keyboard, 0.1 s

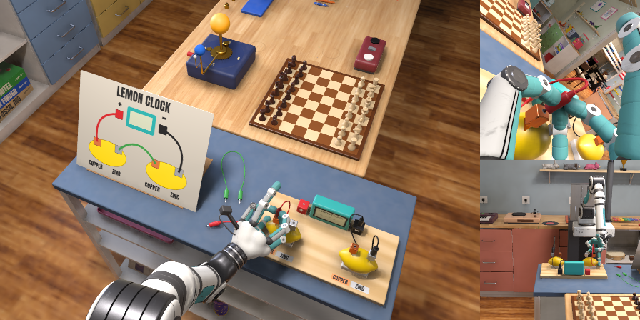R 101 874 511, 70 0 72, 72 9 -69, 9, tips 0 -12 132, 90 -29 145, 9 9 134, -7 10 133, -89 -31 144. Base. Camera 1008, 0 79 61, 100 0 0

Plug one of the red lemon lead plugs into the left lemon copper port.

> f1 x9
